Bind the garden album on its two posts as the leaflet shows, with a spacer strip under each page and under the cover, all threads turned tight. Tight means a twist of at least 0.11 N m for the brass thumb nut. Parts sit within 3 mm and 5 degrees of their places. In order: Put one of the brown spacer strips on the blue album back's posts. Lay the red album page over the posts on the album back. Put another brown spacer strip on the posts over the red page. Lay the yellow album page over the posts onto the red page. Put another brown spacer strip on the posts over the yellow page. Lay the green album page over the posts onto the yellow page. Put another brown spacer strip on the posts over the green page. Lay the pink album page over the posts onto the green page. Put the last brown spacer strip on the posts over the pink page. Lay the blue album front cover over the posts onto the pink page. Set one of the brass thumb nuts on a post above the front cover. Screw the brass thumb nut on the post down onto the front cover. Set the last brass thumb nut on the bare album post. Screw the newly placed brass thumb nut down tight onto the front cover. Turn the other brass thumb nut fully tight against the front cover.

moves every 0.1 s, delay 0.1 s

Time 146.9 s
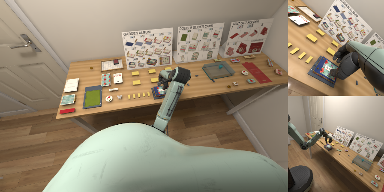C557 R539649375500600502483498599035t520529648i531583650m508583650r487548579e521651288 E481558

B500500471
B500500466
R501500499 B500500462
B500500458
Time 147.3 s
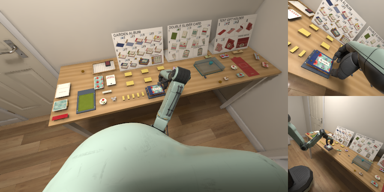C557 R539649375500600502483498599036t520529648i531583650m508584650r487549580e521651288 E481558

B500500454
B500500449
B500500445
B500500443
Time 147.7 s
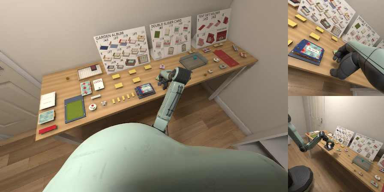C557 R539649375500600502483498599036t520529648i531583650m508584650r487549580e521651288 E481558

B500500440
B500500438
R501499500 B500500435
B500500434
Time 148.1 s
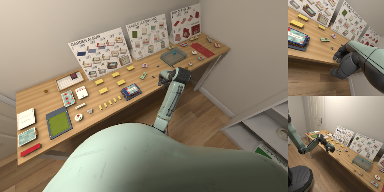C557 R539649375500600502483498599036t520529648i531583650m508584650r487549580e521651288 E481558

R500500500 B500500433
B500500432
B500500431
B500500432
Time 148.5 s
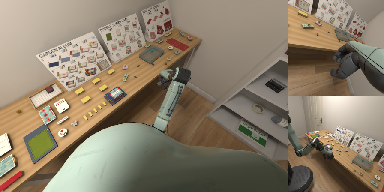C557 R539649375500600502483498599036t520529648i531583650m508584650r487549580e521651288 E481558

B500500432
B500500433
B500500434
B500500437
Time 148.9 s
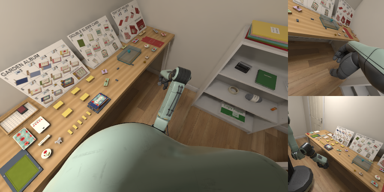C557 R539649375500600502483498599036t520529648i531583650m508584650r487549580e521651288 E481558

B500500438
B500500441
B500500444
B500500447
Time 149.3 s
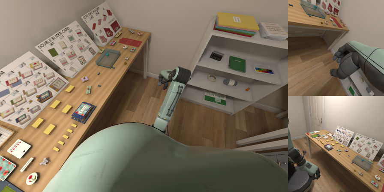C557 R539649375500600502483498599036t520529648i531583650m508584650r487549580e521651288 E481558

B500500451
B500500455
B500500459
B500500463
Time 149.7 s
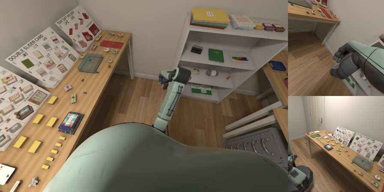C557 R539649375500600502483498599036t520529648i531583650m508584650r487549580e521651288 E481558

R499500500 B500500468
B500500473
B500500477
B500500483
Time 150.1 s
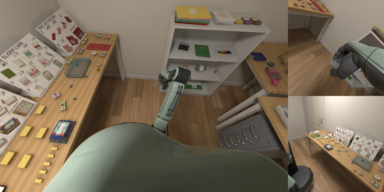C557 R539649375500600502483498599036t520529648i531583650m508584650r487549580e521651288 E481558

R499500500 B500500488
B500500494
B503500498
B514500500
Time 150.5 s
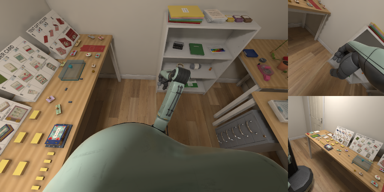C557 R539649375500600502483498599036t520529648i531583650m508584650r487549580e520651288 E481558

B528500501
B538500501
B539500500
B533500500
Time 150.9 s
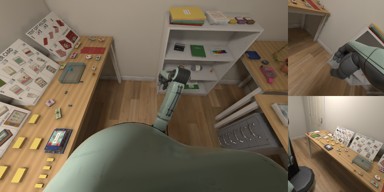C557 R539649375500600503483497599036t520529648i531583650m508584650r487549580e520651288 E481558

B520500500
hold
hold
hold
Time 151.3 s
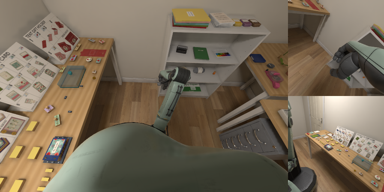C557 R539649375500600502483498599036t520529648i531584650m508584650r487549580e521651288 E481558

hold
hold
E506499
E527497
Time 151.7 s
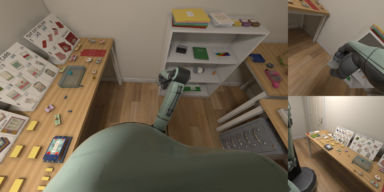C557 R539649375500600502483498599036t520529648i531584650m508584650r487549580e521651288 E481558

E559494
E592490
E617488
E629486
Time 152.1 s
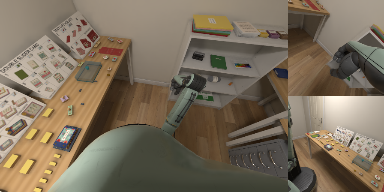C556 R567649364501600502504498600036t520529648i531584650m508584650r487549580e531651283 E493556

E626487
E609488
E578492
E544495
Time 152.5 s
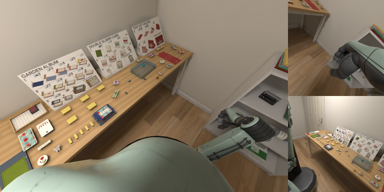C553 R624650312502600502555498583036t520529648i531584650m508584650r487549580e552652262 E524553

hold
hold
hold
hold
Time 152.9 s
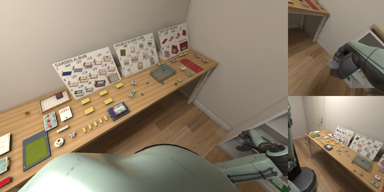C552 R635651293502600501567498574036t520529648i531584650m508584650r487549580e555652254 E533552

hold
hold
R497500507500499500500
R494500515500498500500
R489501528500496500500
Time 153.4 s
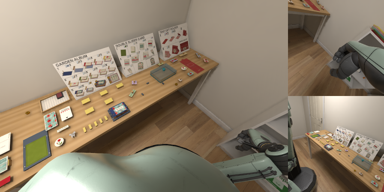C552 R634651295502600501567498574036t520529648i531584650m508584650r487549580e555652255 E533552

R484501540500495500500
R481501547500494500500
R480501549500494500500
R480501549500494500500
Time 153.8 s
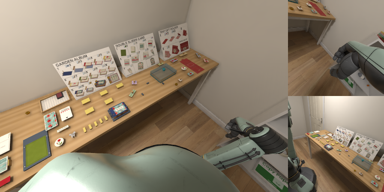C552 R627651313502600501560498580036t520529648i531584650m508584650r487549580e553652261 E533552

R481501549500494500500
R481501549500493501500
R480501550501493501500
R480502549501494500500
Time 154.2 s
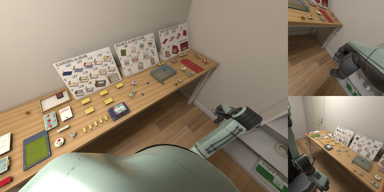C552 R618652335501600500552500585036t520529648i531584650m508584650r487549580e552651270 E533552

R480501549501494500500
R481501549501494500500
R481501549501493500500
R480501549501493500500
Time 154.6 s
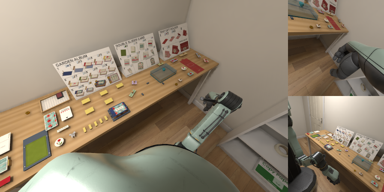C552 R609652357501600500544499590036t520529648i531584650m508584650r487549580e550648280 E533552

R480501549500494500500
R481501549500494500500
R481501549501494500500
R481501549501494500500
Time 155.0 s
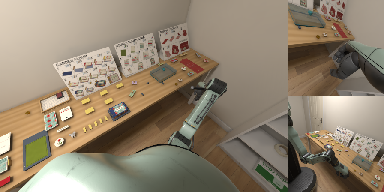C552 R600653379500600499535500594036t520529648i531584650m508584650r487549580e550643292 E533552

R481501549501493500500
R481501549501493500500
R481501549501494500500
R481501549501494500500
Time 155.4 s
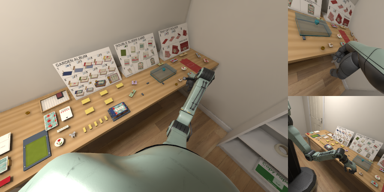C552 R591654402500600499525501597036t520529648i531584650m508584650r487549580e549635304 E533552

R482501549501494500500
R483501546501494499500
R485503541502495499500
R489509530502497500500
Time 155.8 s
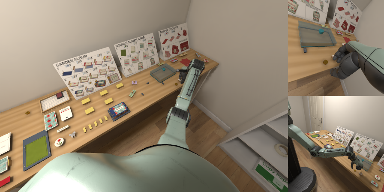C552 R583654423500600499516501599036t520529648i531584650m508584650r487549580e547623317 E533552

R493514520501498500500
R498513511501498500500
R500510504
R501506500
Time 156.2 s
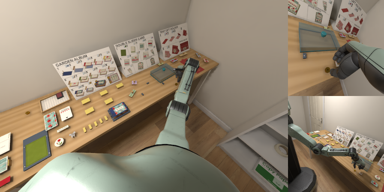C552 R580660431500600499512501599036t520529648i531584650m508584650r487549580e546616323 E533552

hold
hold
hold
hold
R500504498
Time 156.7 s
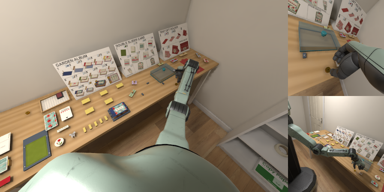C552 R580661431500600500512500599036t520529648i531584650m508584650r487549580e546617323 E533552

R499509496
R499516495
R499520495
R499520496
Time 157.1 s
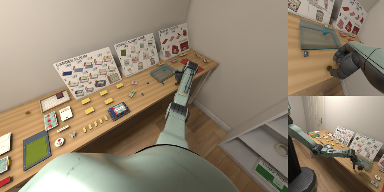C552 R580665429500600500512500599036t520529648i531584650m508584650r487549580e546619321 E533552

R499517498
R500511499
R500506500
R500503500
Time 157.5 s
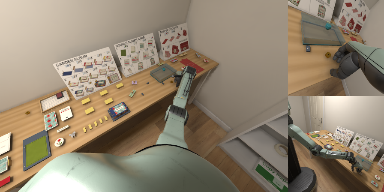C552 R579672428500600500512500599036t520529648i531584650m508584650r487549580e545622320 E533552

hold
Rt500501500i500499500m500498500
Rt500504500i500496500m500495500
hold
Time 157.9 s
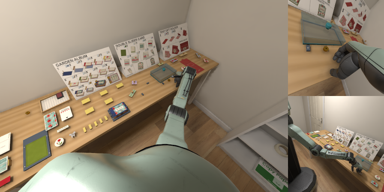C552 R579673428500600500512500599035t520529648i531583650m508583650r487549580e545622320 E533552

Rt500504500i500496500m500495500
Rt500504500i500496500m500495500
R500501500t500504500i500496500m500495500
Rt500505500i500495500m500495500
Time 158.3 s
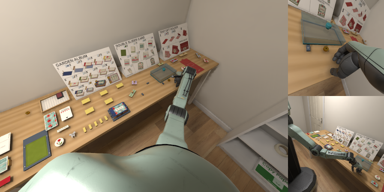C552 R579673428500600500512500599027t520532649i531578650m508577650r487549580e545622320 E533552

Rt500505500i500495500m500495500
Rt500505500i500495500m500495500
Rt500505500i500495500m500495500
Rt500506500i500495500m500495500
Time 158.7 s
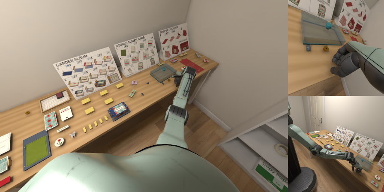C552 R579673428500600500512500599016t520536649i531572650m508571650r487549580e545622320 E533552

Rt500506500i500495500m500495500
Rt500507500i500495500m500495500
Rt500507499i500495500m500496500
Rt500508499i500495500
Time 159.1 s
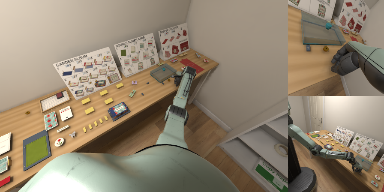C552 R579673428500600500512500599005t520541650i531566650m508564650r487549580e545622320 E533552

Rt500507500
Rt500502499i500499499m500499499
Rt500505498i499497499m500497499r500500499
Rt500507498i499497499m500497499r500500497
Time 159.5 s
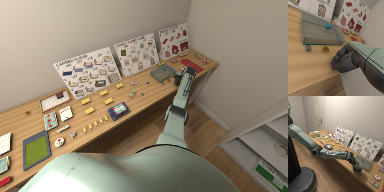C552 R579673428500600500512500599000t520547649i531562650m508562650r487549580e545622320 E533552

R500500500t501511497i499495499m499496498r500500497
R500493500t500503498i500502500m500503499
R500485500500501500500t500489500i501512501m500511501r500500501
R500477501500502500500t500480500i500519500m501524502r500499503
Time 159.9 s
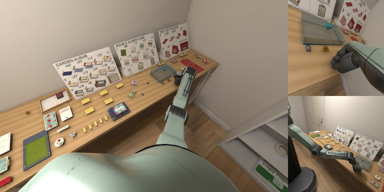C552 R579672428500600500512500599000t520550648i531561650m508561649r487549577e545622320 E533552

R498475502500503500500t500480501i500518500m500519501
R495482505501507500500i500512499
R493493507500512500500i500506500
R491498508499514500500t500499500
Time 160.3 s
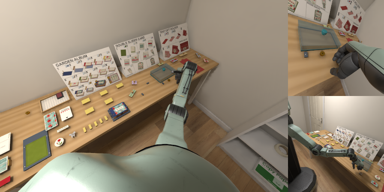C552 R578662429500600501518499598033t519530649i531581650m508583650r487548580e544621321 E533552

R490498508500514499500
R491499508500515499500
R491500508500515500500
R491499509500515500500
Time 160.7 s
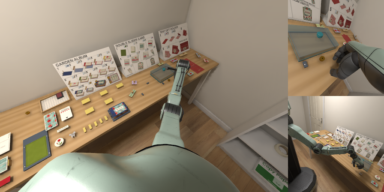C552 R574662433500600500540500592036t520529649i531584650m508583650r487548580e539620323 E533552

R490500508500515500500
R490498508500515499500
R490498508500515499500
R490499508500515500500
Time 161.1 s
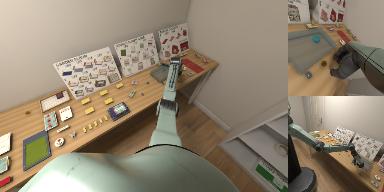C552 R570661437500600500561500580036t520529649i531584650m508583650r487548580e534617327 E533552

R491499508500515500500
R491499508500513500500
R493499506500511500500
R495499504500508500500
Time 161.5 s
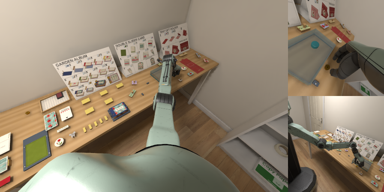C552 R566661440500600500577500564036t520529649i531584650m508583650r487548580e529610333 E533552

R497499502500505499500
hold
hold
R500500501
